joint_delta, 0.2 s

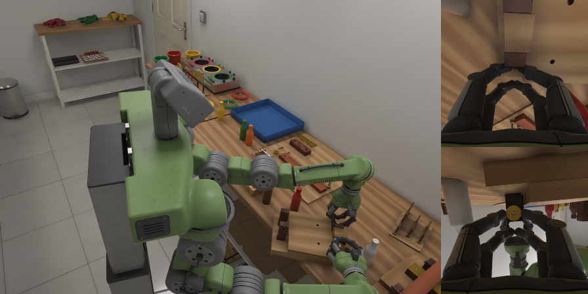R joints 24 -16 77 43 106 -112 -126, 577 -164 82, 43 83 -34, -88 48 6, 22, tips 18 -20 146, 18 18 146, -18 7 144, -18 -8 144. L joints -25 55 27 27 55 -142 53, 633 -57 69, -1 1 -100, -89 46 1, 6, tips 18 11 144, 18 -11 145, -18 -4 146, -18 5 145. Torso joints 604. Base. Camera -41 -665 961, 25 76 -59, 96 -29 4

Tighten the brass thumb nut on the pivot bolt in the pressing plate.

R503627473331583411730484t500513495i500481492m500487494r500513494 L501501500499501499500494t500462472i500552449m500552442r500448444 B500500500
